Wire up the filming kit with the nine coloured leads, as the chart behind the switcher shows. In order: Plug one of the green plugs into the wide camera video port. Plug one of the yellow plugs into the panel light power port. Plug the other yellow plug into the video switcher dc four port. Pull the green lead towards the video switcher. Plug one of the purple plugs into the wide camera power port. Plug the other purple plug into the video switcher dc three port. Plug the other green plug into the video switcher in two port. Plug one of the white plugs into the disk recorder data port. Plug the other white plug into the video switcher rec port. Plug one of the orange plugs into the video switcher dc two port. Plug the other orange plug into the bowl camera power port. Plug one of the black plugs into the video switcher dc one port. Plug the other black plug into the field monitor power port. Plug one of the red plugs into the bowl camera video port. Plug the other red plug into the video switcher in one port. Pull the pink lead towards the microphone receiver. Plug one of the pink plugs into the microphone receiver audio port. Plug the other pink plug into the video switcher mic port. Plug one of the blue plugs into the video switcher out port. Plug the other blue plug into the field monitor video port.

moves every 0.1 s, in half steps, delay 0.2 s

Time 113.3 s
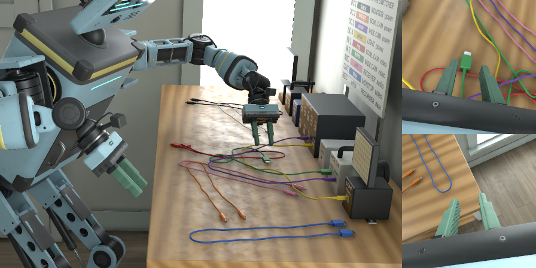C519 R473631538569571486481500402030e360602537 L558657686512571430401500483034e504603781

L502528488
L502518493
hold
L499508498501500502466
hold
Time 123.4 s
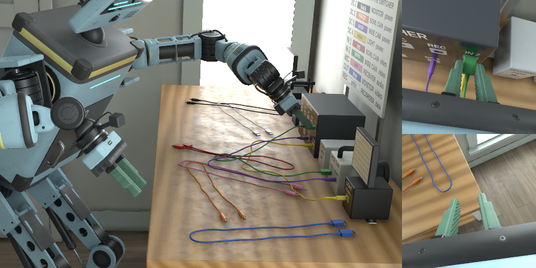C519 R473631538570571486481500402030e359602537 L593643699569572502503500400020e514594761

L497500499
hold
hold
L497500499500500500512
hold
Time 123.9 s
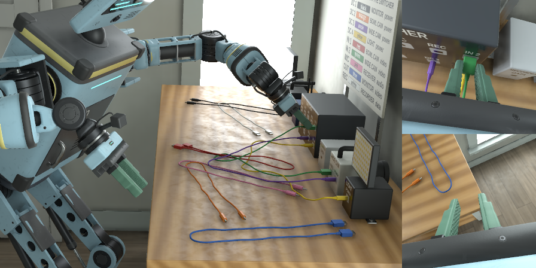C519 R474631538569571486481500402030e360602537 L593643699571571502503500400020e514595762

L498500501
hold
L494494500
L483482500
L467466504500502500500
L452456508500504500500
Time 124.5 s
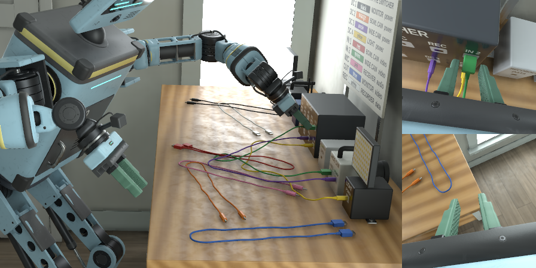C519 R474631538569571486481500402030e359602537 L592642699571571502503500400032e514595762

L441460530500518500511
L438478566500540500500
L442496592502554499500
L449502598502556499500
L454504591500554500500
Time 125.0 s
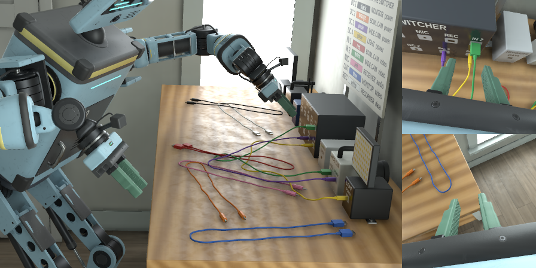C519 R474631538570571487481500402030e359602537 L579634706570571491488500401043e506593778

L458504583501552502500
L461502580503548501500
L461502580502546499500
L460508578500546500500
L459510581501548502500e439522526
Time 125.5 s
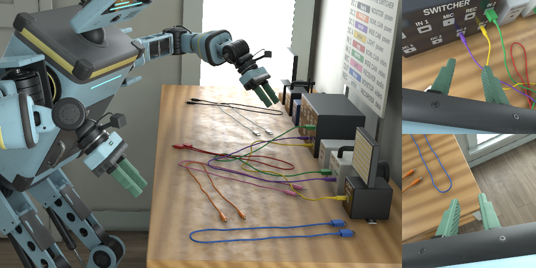C519 R473631538570571486481500402030e359602537 L566635729558571460443500418043e479600803

L460518578502548499500e451520517
L459528575502548499500e462518513
L465536563500540500500e474514506
L475544546501528502500
L485538527500518500500
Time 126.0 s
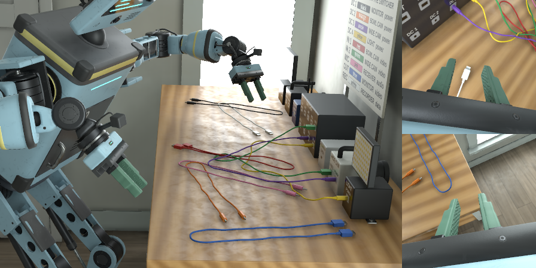C519 R473631538570571486481500402030e360603537 L554639750536571439414500449043e464605811

L491532514500510500500
L496520506
hold
hold
hold
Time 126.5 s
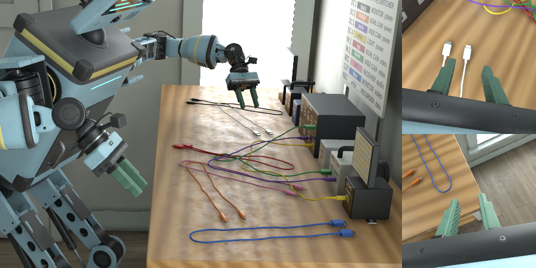C519 R473631538569571486481500402030e360602537 L550648757526570434407500463043e462606811

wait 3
L502498499
hold
hold
L503510490500500500488
L507520480
